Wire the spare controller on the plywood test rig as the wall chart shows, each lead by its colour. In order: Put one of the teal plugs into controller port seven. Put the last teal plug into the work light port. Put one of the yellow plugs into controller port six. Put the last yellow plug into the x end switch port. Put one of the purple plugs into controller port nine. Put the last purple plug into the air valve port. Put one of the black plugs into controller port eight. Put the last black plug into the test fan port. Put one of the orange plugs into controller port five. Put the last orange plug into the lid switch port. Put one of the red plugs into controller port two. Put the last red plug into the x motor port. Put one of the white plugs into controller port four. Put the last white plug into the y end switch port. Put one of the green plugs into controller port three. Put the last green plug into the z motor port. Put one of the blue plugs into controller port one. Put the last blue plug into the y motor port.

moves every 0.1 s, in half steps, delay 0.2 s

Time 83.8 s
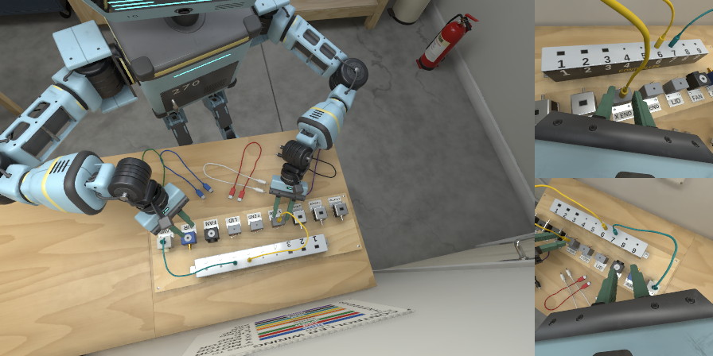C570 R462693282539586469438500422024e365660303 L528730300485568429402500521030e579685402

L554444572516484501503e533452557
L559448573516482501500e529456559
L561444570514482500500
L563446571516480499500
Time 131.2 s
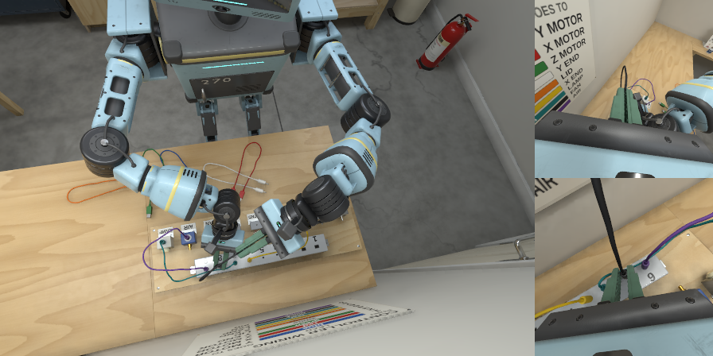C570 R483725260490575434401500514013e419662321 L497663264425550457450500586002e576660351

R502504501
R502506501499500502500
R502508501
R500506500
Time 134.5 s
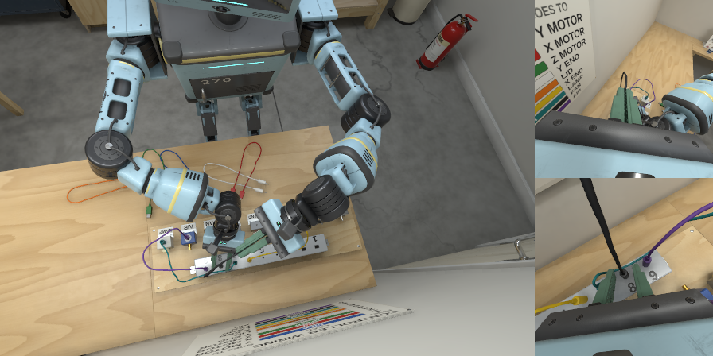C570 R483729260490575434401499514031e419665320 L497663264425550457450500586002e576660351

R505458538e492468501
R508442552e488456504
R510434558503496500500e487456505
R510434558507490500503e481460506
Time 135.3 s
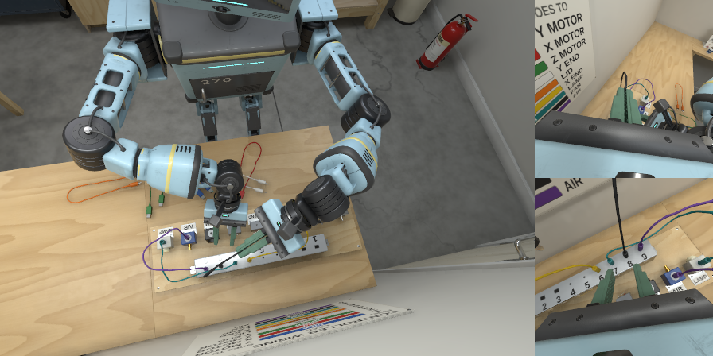C570 R486710277496577437400497504034e414652322 L497663264425550457450500586002e576660351

R500414514516442501500
R496414512514442500506
R492414511510442497500
R486418512506442495500
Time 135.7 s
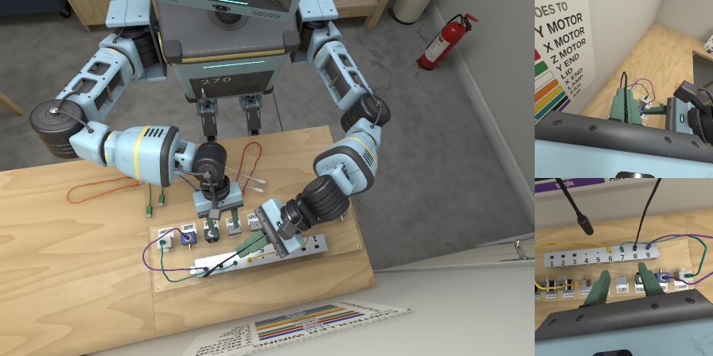C570 R487692283516585450407496464050e403644326 L497663264425550457450500586002e576660351

R473432518503442492500
R463458525500440490500e431516525
R466510525496442488500 L496504509501492498500
R476554520493444485500 L492508521502484497500
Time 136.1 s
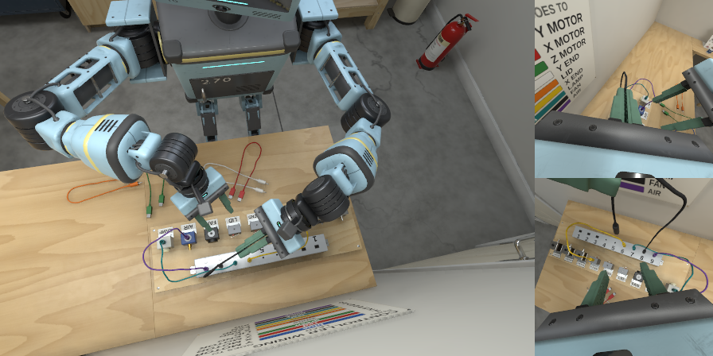C570 R483675286538586466431502428056e392643330 L497663264425550457450500586002e576660351

R490568515491452484500 L492512533503472495500
R499558509491458484500 L489516544506464495500e537452524
R501546506492466487500 L487516550503460495500e528450522
R499530504494476491500 L487518550501460498500e514476512
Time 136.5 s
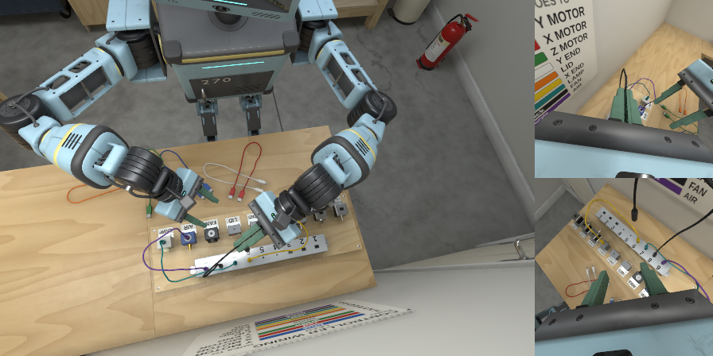C570 R478682291557580482465503406056e379654334 L495665268432553449440500580002e581657353

R500518503495484494500 L487516550499460502500e504508501
R502512501 L488516548498460503500e491520491
L489512544497462505500
L491502530495472504500
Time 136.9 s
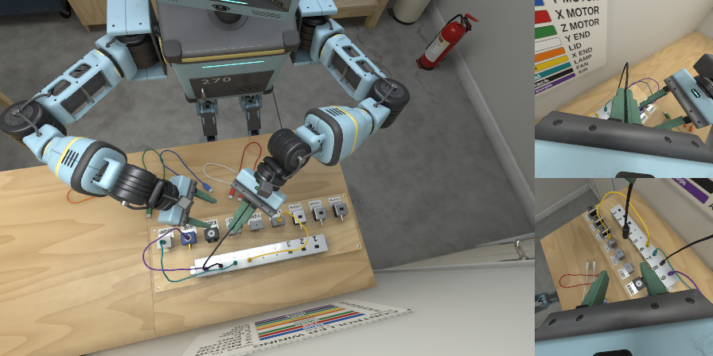C570 R478689292566575490485500401056e376661335 L492668279451554432419501559002e585652356

R500500500500500500500 L496506519496482502500
L499504509
L499502502499498502500
hold
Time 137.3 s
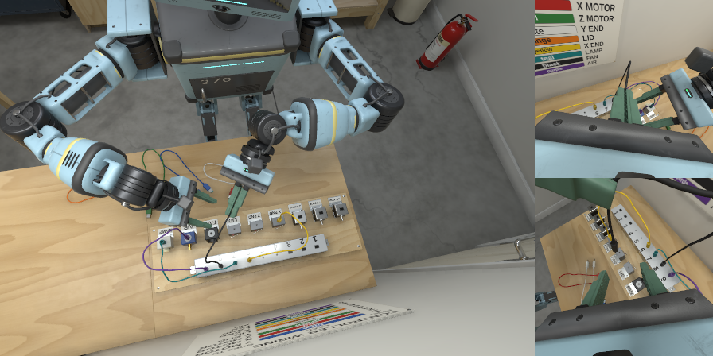C570 R478690292566574490486499401056e376662335 L491670287465550421408501540002e582653354

hold
hold
hold
R510502502505500496492
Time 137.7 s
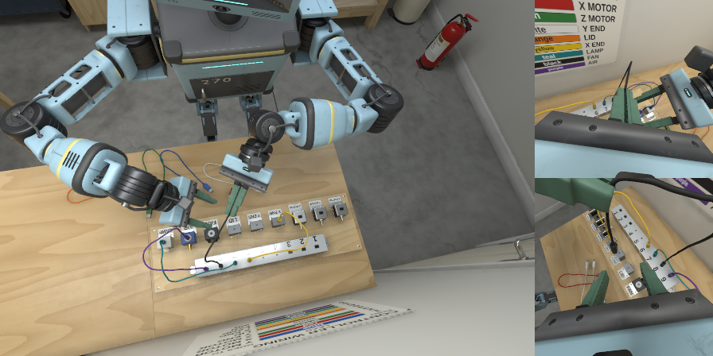C570 R478690292566574490486499401056e376662335 L490670287466550420408500539002e582654354

R524504504510500492484
R541506504512500489500
R554506503514500488500
R557510503511500491500
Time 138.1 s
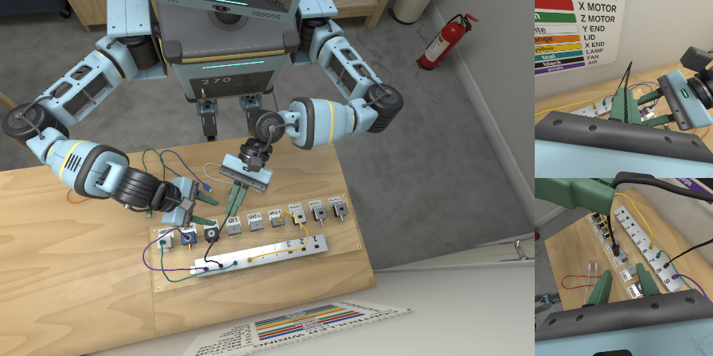C570 R480690292568573493486504401040e377663334 L490670287466550420408500539002e582654354

R548508502509502494500e533502481
R533506498
R518504498501500498500
R508502499
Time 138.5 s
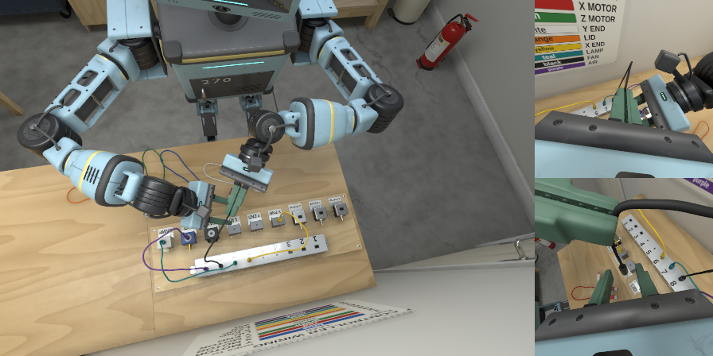C570 R492692293573568499486513402040e384665329 L491670287466550420408500539002e582654354

hold
R500500500 L500500500
R500500500500500500460
hold
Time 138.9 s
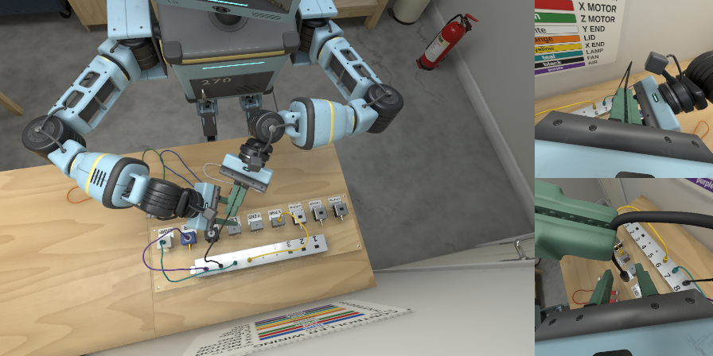C570 R494692293573568499486514402040e386666328 L490670287466550420408500539002e582654354

hold
hold
hold
hold
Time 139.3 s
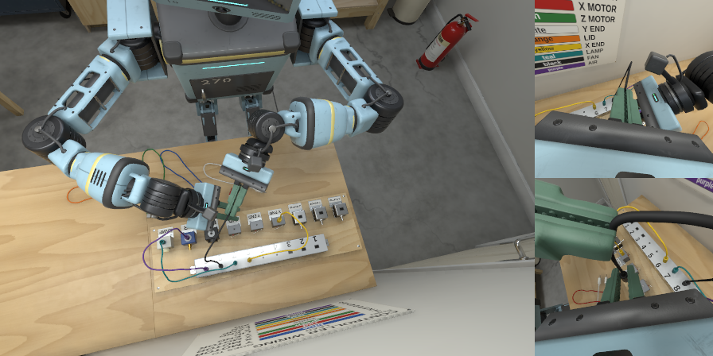C570 R494692293573568499486514402013e386666328 L490670287466550420408500539002e582654354

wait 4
L499500502500500500522
R497500500499502502500 L499500504
R486502495500514507500 L507492515503498500500
R472506491502528514500 L519484528506498499500
R454522485502546518500 L546484542510496497500
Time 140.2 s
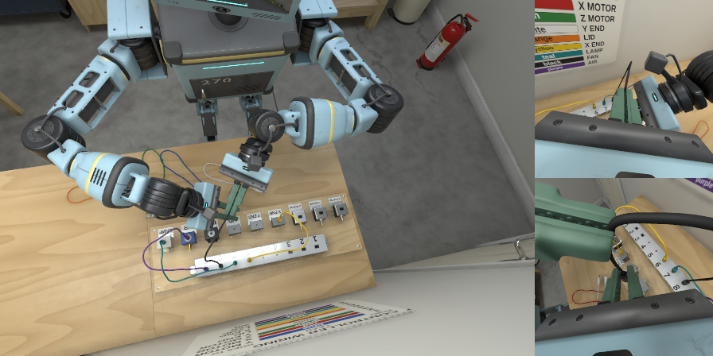C570 R494693293573569498484514402013e386665328 L490670287466550420408500539002e582654354

R442544482501562523500 L573490549512494496500e559480538
R445556481496568519500e482486512 L593506545517494497500
R455558483491568516500e493512503 L600524535519492497500
R464566485489570509500 L600534528521492495500
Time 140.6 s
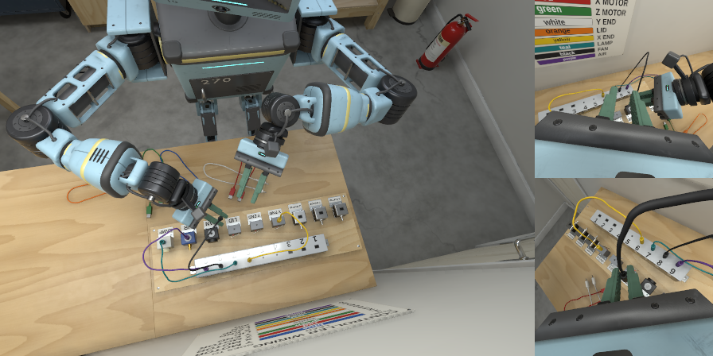C570 R484698289557578473447510416013e381660331 L502667297470557423407499536024e590651359

R473562483482570502500 L600532528519492494500
R479564488478564497500 L601536529519492494500
R484564491477556494500 L603534531521490495500
R489562495480544491500 L605536532521490495500e552506565
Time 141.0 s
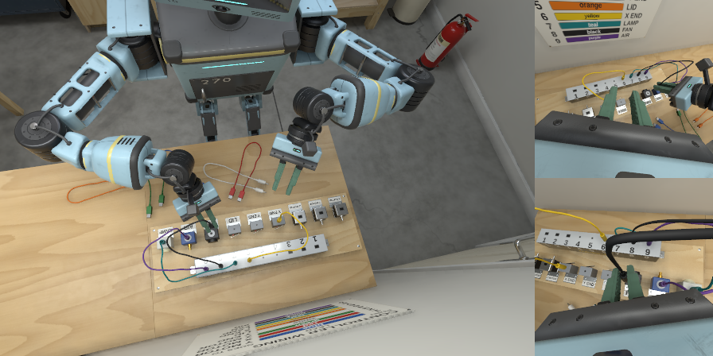C570 R476712286531575442412500452013e383664330 L524674303476568431405497530024e605652371

R493556495486528492500 L603538531519490494500
R497540498492514497500e515526496 L600538531519490494500
R498526499 L596540533519490494500
R500512500 L589542530517490493500
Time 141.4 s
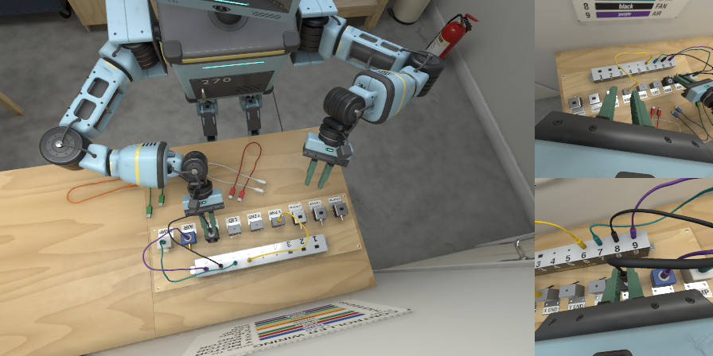C570 R474725284517566427402500478013e389676328 L547682310484578440403497523024e616655385

R499506502500500500500 L577544527515492493500
L552538517512494494500
L528528509508494496500
L510516502
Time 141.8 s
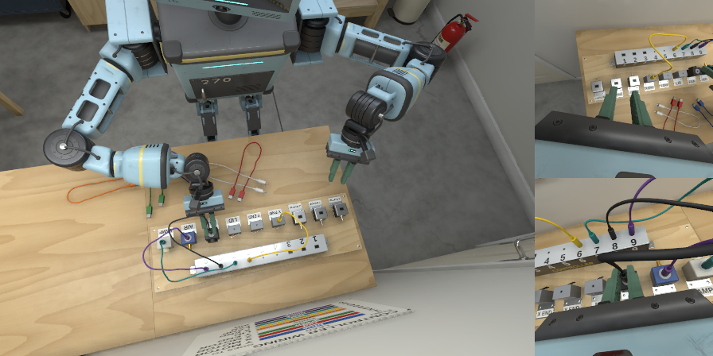C570 R474727284516565426402500479013e390677328 L565691317491585449401499516024e623659397

hold
hold
hold
R501504496501500498500
R499508494
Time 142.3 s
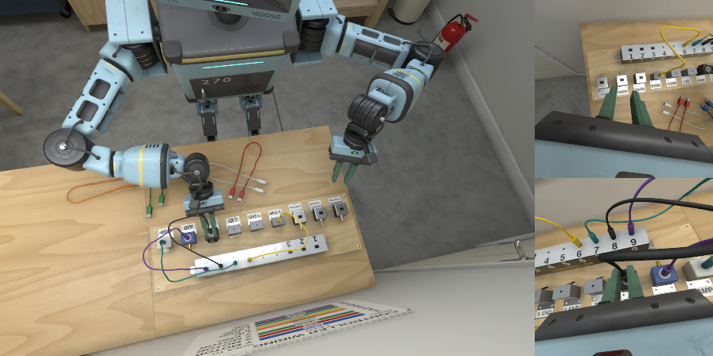C570 R474727284516565426402500479013e390678328 L567694317493587450401500514024e624660399

R500508497501500498500
R500508500
R500508500
R500508500
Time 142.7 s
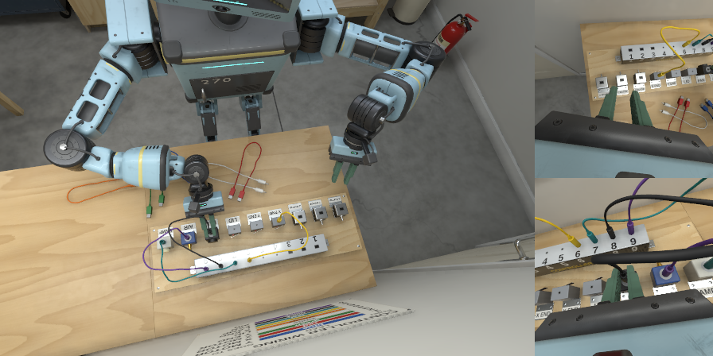C570 R474728284517566426402501479013e389678328 L567693317493587450401500514024e624660399

R500510500
R500512500
hold
R500508500
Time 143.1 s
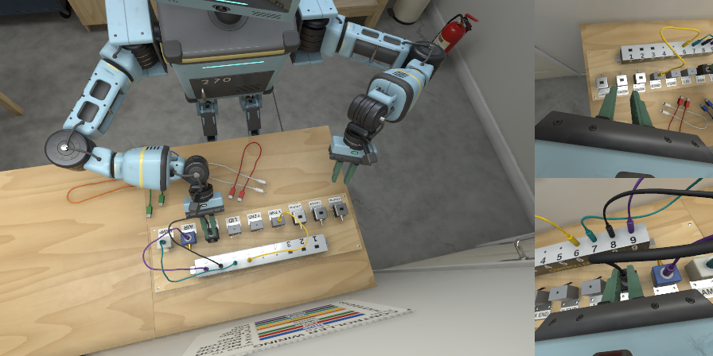C570 R474730284517565426402502479013e389679328 L567693317493587450401500514024e624660399

hold
R500508500
R500508500
R500510500
R500514500504500501500
R500520500
R500524500
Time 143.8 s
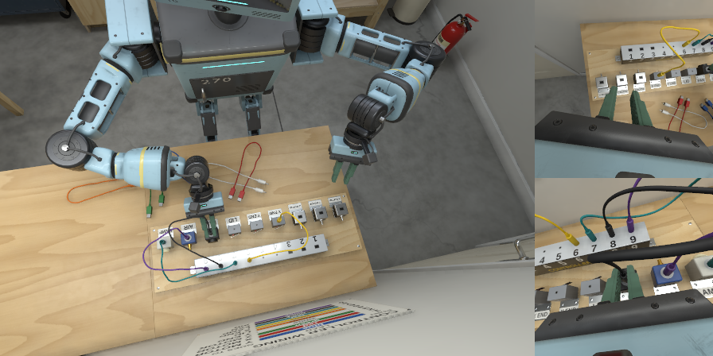C570 R474730284517565426402501479013e389680328 L567693318493587450401500514024e624660399

R500526500
R500522500504500501500
hold
R499520502
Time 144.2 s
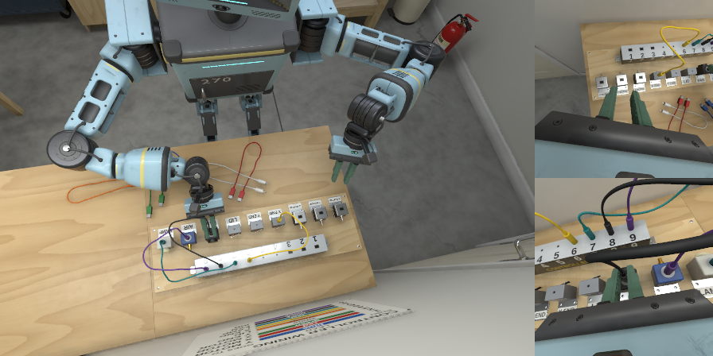C570 R474732284517565426402502479013e390681328 L567693318493587450401500514024e624660399

R499514502504500501500
R500506500502500501500
R500504500
hold
hold
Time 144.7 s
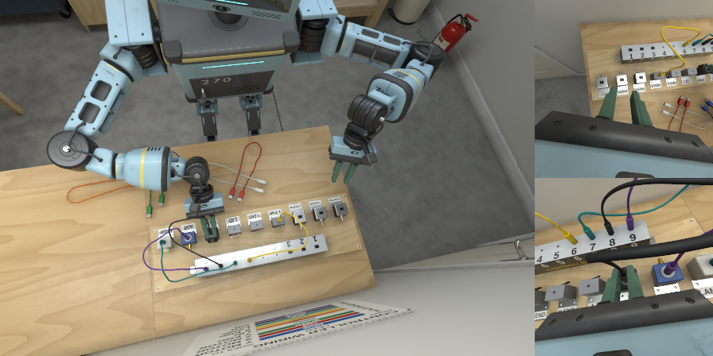C570 R474732284516565426402501479013e390681328 L567694317493587450401500514024e624661399

hold
hold
Re497516505
Re494540513
R502504501e493554517
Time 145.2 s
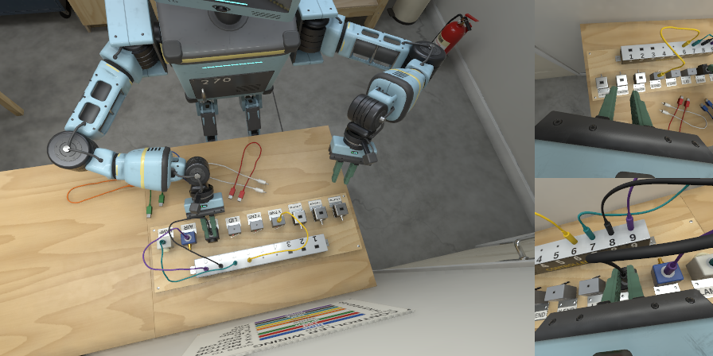C570 R474732283516565426402501479013e390681328 L567693317493587450401500514024e624660399

Re496558519
Re498558520
Re500558522
Re503558524
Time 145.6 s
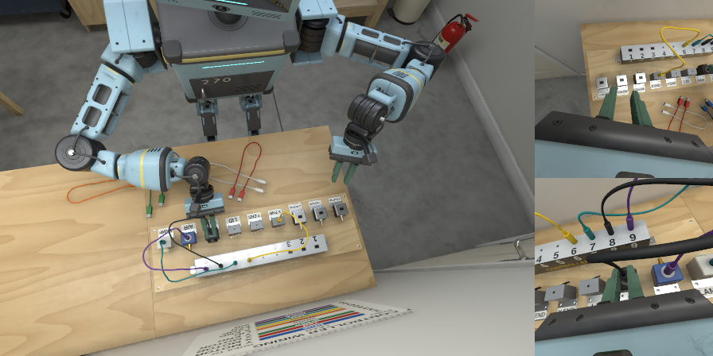C570 R474732283516565426402501480013e389691332 L567693317493587450401500514024e624660399

Re506556526
Re509556526
R503504502e512556528
Re512548525
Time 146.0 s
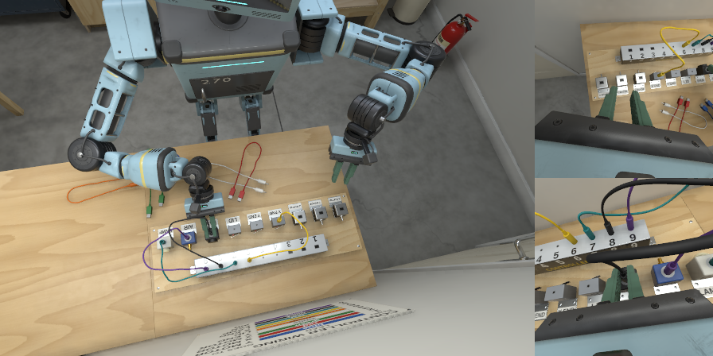C570 R474732283516565426402501480013e389702336 L567693317493586450401500514024e624660399

hold
hold
R502504501
hold
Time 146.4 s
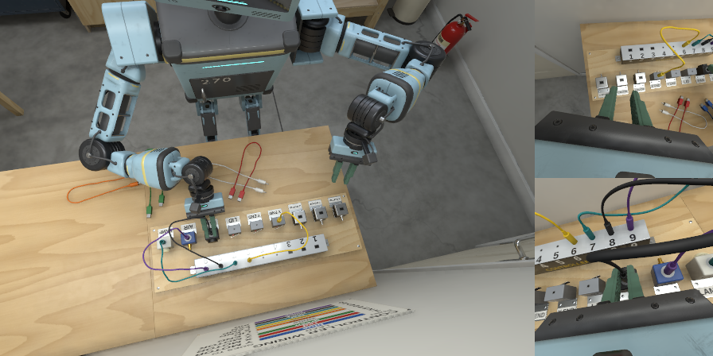C570 R474732283516565426402501480013e392711341 L567693317493587450401500514024e624660399

hold
R503506502502498497518
R504504505 L497500500500500500509
R501494516503498500500 L486498500
R496476527 L467492499497500500518
R488456548 L438486501494500501500e484486464
R483440566501500498500 L414482501492500501509e473480447
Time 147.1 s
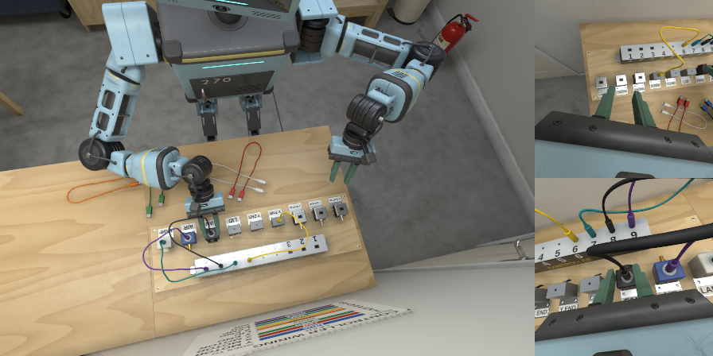C570 R474731285517566427402502479031e391711341 L565693317493587450401500514033e623660398

R482432575506504495500 L404480501489500502500e463478438
R480430574511510491500 L402482500489500502505
R474426555518518488500 L404480501490500500500
R463426532523522484497e498452472 L404482501492500501500
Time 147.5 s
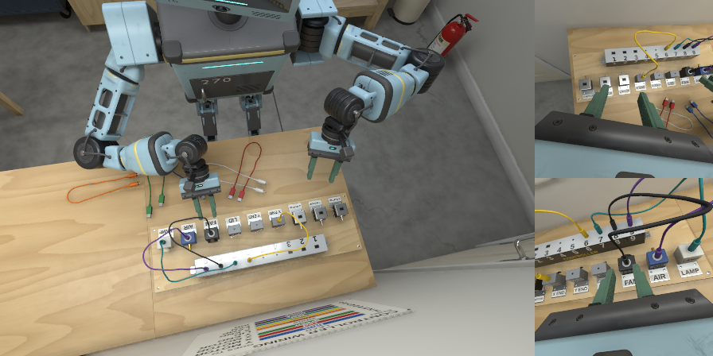C570 R471720298518567428402504479031e389709341 L549690317492583445401500514051e618657387

R443430509524524483500e457418477 L403480498489500502500
R421442491524526483500e423406498 L405480500489500502500
R406454488526528484500e405410524 L413482503492500501500
R401468492526528484497e409436543 L426484502493500503500
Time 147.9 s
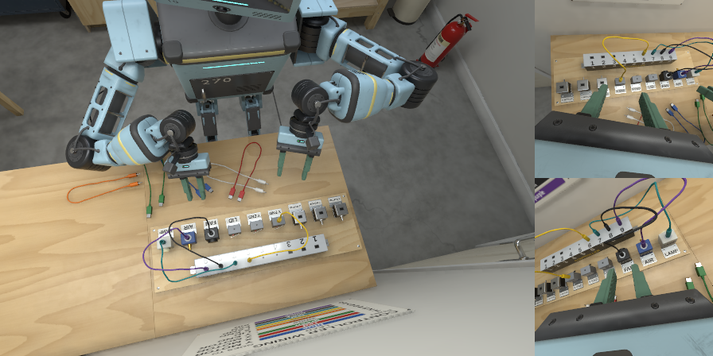C570 R463704306516575436401517495028e386699336 L528685317492579439401500514056e606652372

R397478497525528486500e416458558 L448488501494500501500
R396490505524528487500 L470496501497500500500
R395494510524530487500 L486496500
R395502514522530489500
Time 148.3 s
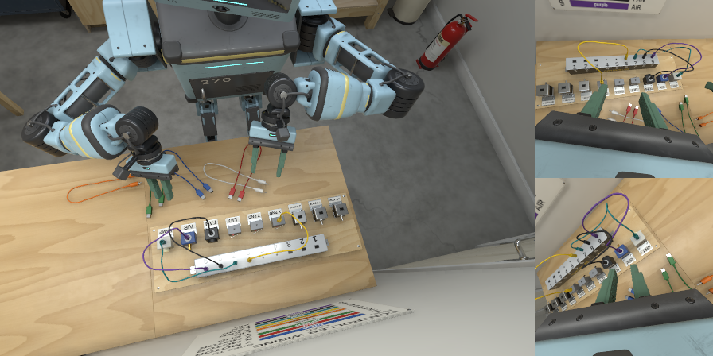C570 R441697304513584448406527520025e367685345 L512682317491575435401500513056e593648362

R396510520521530490500
R397516525523532492497
R399522532523532492500
R403528534522532493500
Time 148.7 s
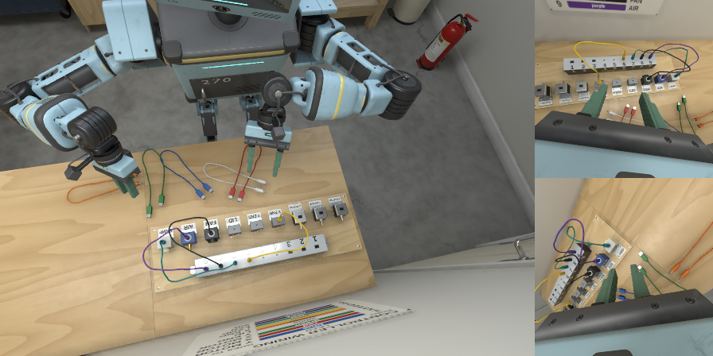C570 R419697307510591460415529544025e351677363 L510681317491575434401500513056e592648361

R406536537522532496500
R408544541522532496500e485426585
R414552543521532498500e493436573
R421558543520532499500e499450553
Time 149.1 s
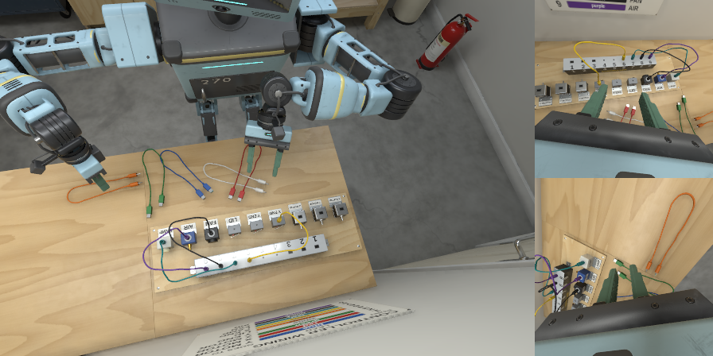C570 R398703315507596474430523568022e341661384 L510681317491575434401500514056e592648361

R431570542522532500500e502468533
R440576536519534501500
R457580531519532501500
R472572522518528503500
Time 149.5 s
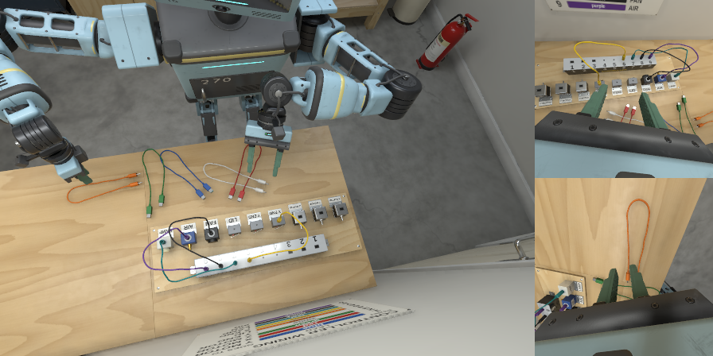C570 R381716323504599488449512585022e341650396 L510681317491575434401500514056e592648361

R488554514512520504500
R497534505508512503500
R499514502
hold
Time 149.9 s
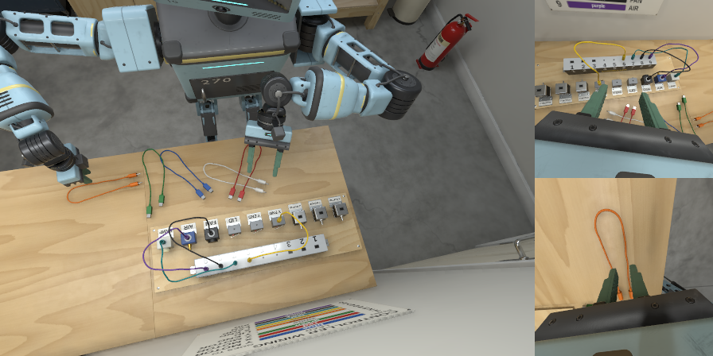C570 R374731328501600500468501595022e341651394 L510681317491575434401500514056e592648361

R500500500
hold
hold
R502510501
R504522505
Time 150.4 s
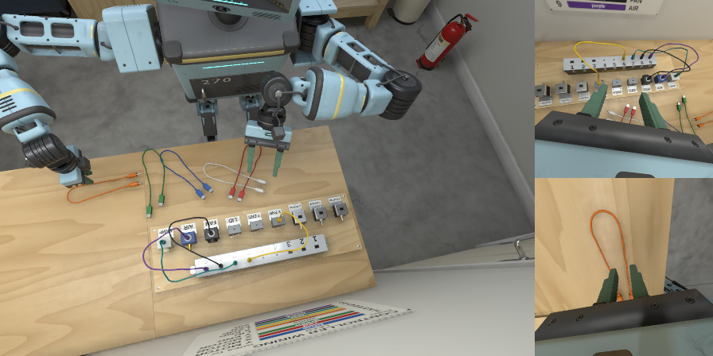C570 R374733329501600501470499595022e341652393 L510681317491575434401500514056e592648361

R504538505497502500500
R502550504
R502552504
R500546503
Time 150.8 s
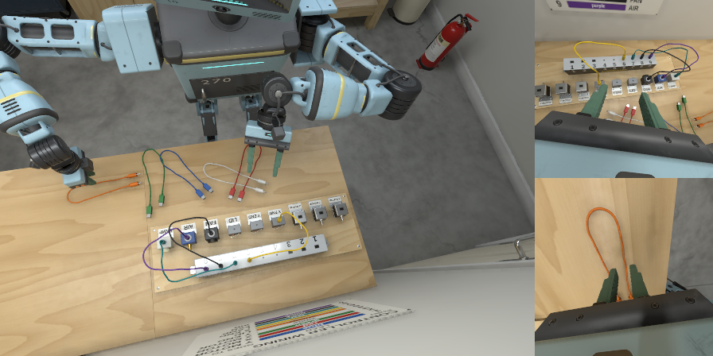C570 R374738329500600500471500596022e341653392 L510681317491575434401500514056e592648361

R500532503
R502520501500500500478
hold
hold
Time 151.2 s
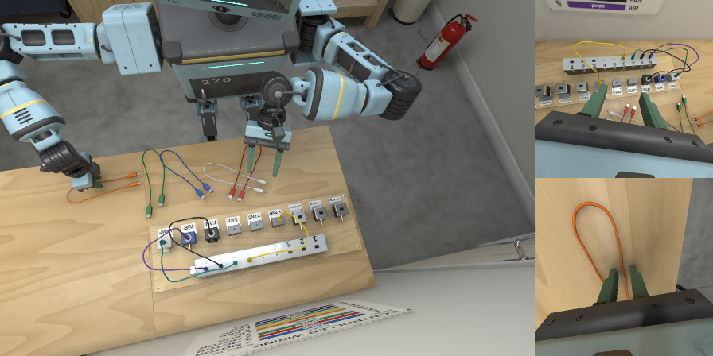C570 R375747330501600500471500596022e341657389 L510681317491575434401500514056e592648361

hold
R500500500
R504482498
R515458496500498500500
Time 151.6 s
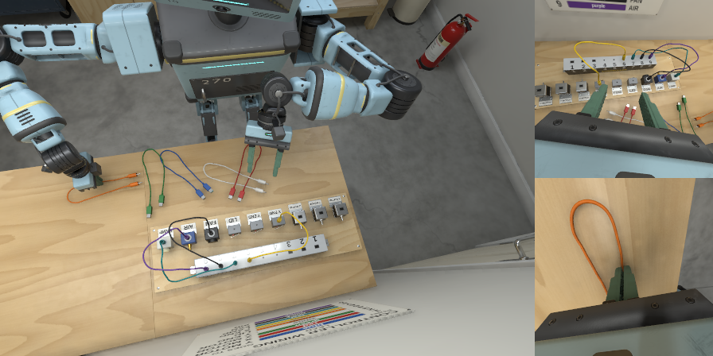C570 R375748330500600500471500596003e341657389 L510681317491575434401500514056e592648361

R546432490497494498500
R575420484496484495500
R595422479492466487500
R606428477487448481500
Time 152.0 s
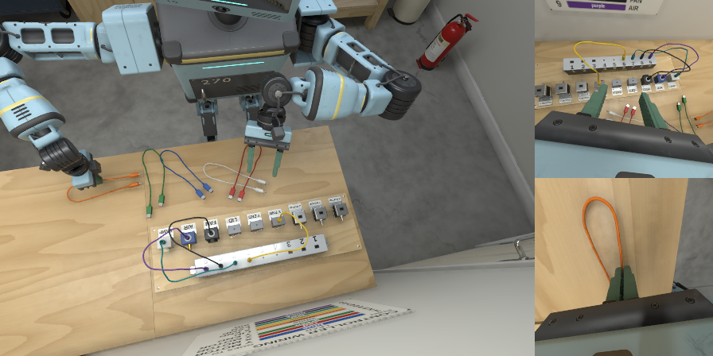C570 R379739329501600499469501595003e341656390 L510681317491575434401500514056e592648361

R612432476480440479500
R612434476478438480500
R613434474474438482500
R613436474473440483500
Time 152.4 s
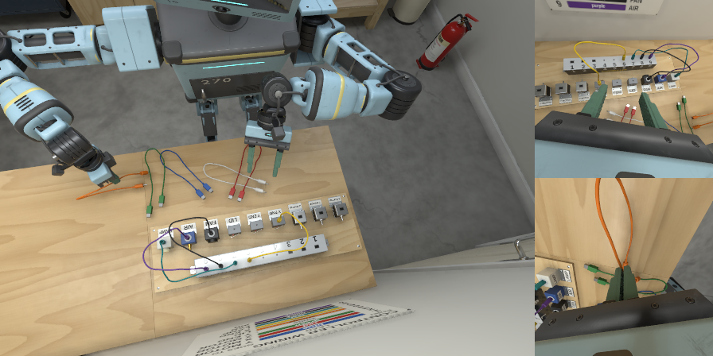C570 R401723324514599492440515579003e341661385 L510681317491575434401500513056e592648361

R613436474469442485500e526552431
R612434476466442486500
R612430476462442488500
R611430477461444490500
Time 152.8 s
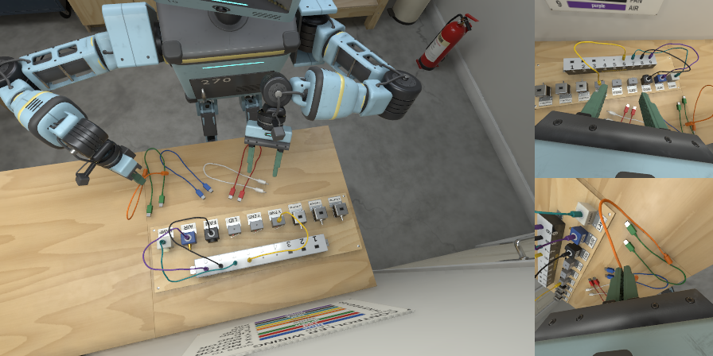C570 R426709319532593482415536539003e346673371 L510681317491575434401500513056e592648361

R609428476458446490500
R606424477455448491500
R604420477454450492500
R601416478450452494500
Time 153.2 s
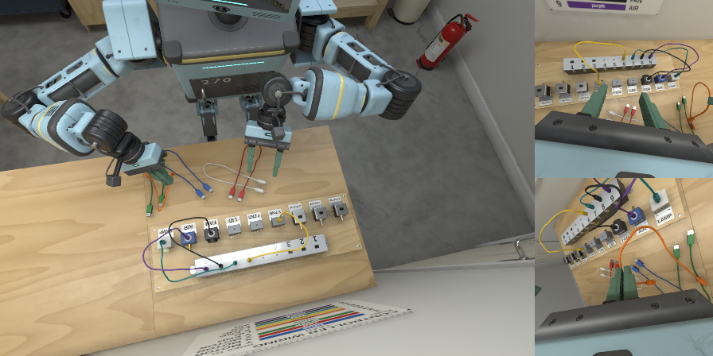C570 R450694314548583473412547489003e358682353 L510681317491575434401500513056e592648361

R597414480447454495500
R594408480446456497500
R587404483451464497500e570464449
R580400483455470498500
